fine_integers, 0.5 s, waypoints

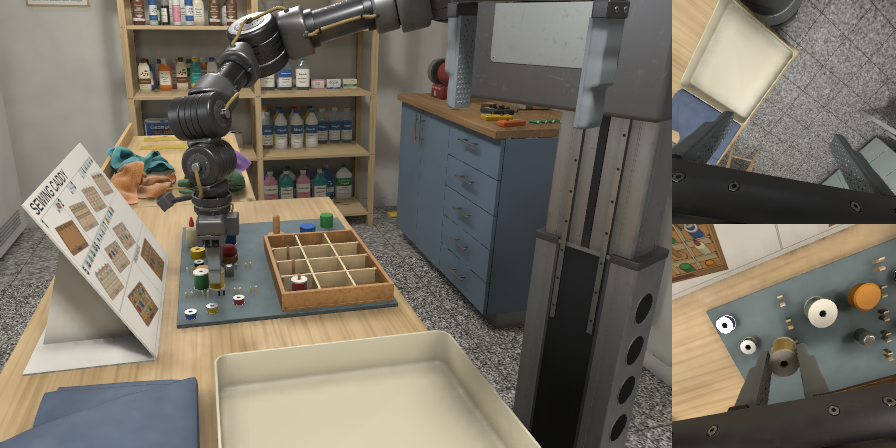R 522 -376 64, 1 -1 -100, -51 -86 0, 29. L 539 245 445, 0 0 -100, 0 100 0, 110. Base. Camera 928 524 505, -57 -75 -34, -80 60 1
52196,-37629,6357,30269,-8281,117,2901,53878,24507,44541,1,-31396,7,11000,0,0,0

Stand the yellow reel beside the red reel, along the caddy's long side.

41765,-35943,10390,29248,-11372,100,0,53810,24502,44575,-5,-31408,11,11000,-1,-2,-1
